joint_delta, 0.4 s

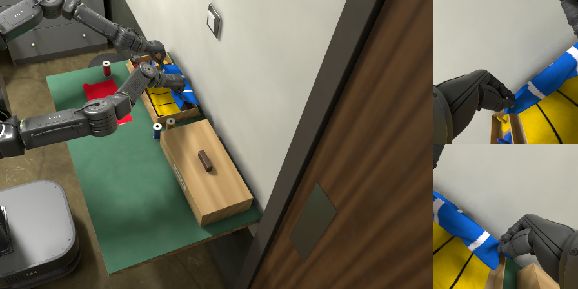R joints 96 11 -109 65 -133 50 -102, 727 -22 106, 32 1 -95, 95 1 32, 0, tips 12 32 105, 19 41 105, 5 41 105, -9 36 47, -18 35 43. L joints 103 29 -118 78 49 -42 78, 720 156 107, 31 0 -95, -95 -1 -31, 0, tips 13 -31 106, 22 -39 105, 4 -39 105, -9 -36 47, -18 -35 42. Torso joints 623. Base. Camera 229 -1163 1335, 33 53 -78, 91 -41 11

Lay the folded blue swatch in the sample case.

R480543482630472555572500t502521491i498491496m500491495r500500500l500500500 L471540494600452460558500t502477491i494509496m500508496r500500500l500500500 B500500500
